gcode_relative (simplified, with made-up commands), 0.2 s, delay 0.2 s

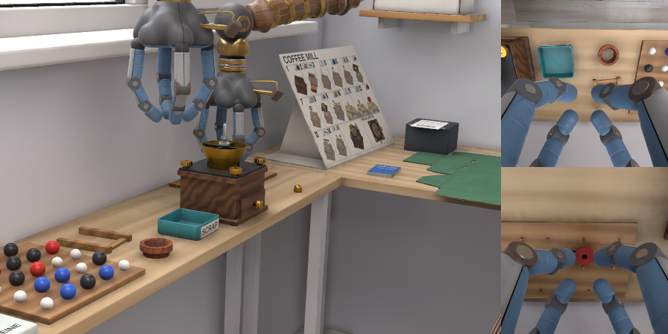R 626 -129 71, 0 0 -100, 79 61 0, 39, tips 0 -29 179, 29 0 179, 0 29 179, -29 0 179. L 575 281 229, 0 0 -100, -62 79 0, 31, tips 0 25 178, 25 0 178, 0 -25 179, -25 0 179. Camera 7 1529 461, 32 -92 -23, -94 -33 4

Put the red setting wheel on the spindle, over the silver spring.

T1 G91 G1 X0.1 Y0.4 Z-13.2 A0.0 B0.2 C0.0 S38.9
T2 G91 G1 X0.0 Y0.0 Z0.0 A0.0 B0.0 C0.0 S30.9
